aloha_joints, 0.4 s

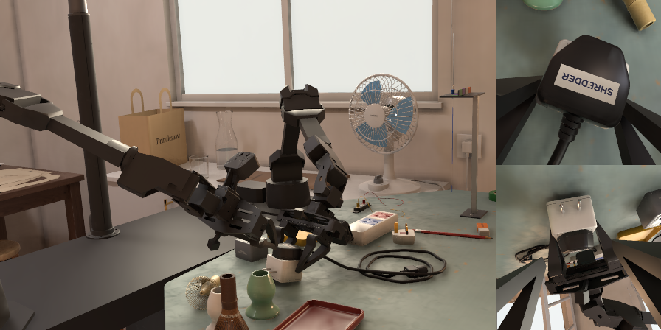R joints 34 18 101 -118 -41 90, 420 -82 93, 10 77 -64, -99 13 1, 62. L joints 42 42 69 46 51 99, 433 -20 27, -8 -68 -73, -99 15 -3, 57. Camera 1066 -839 424, -65 74 -19, 76 65 -6
[0.735, 0.732, 1.204, 0.800, 0.890, 1.723, 0.86, 0.599, 0.311, 1.764, -2.065, -0.712, 1.575, 0.94]

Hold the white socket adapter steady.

[0.737, 0.738, 1.193, 0.796, 0.893, 1.729, 0.85, 0.600, 0.314, 1.762, -2.063, -0.711, 1.575, 0.94]
